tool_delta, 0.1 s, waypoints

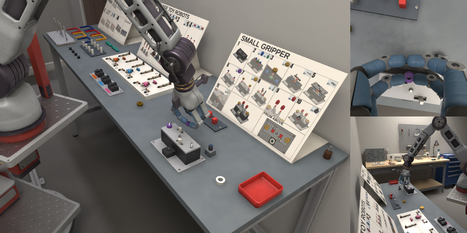R 55 537 755, 19 97 18, 69 0 -72, 0, tips 18 -11 128, 18 5 127, -18 14 130, -18 -14 130. Camera 619, 0 56 83, 100 0 0

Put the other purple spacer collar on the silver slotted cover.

R461544470514501446500t500499500i500500499m500493497r500506497
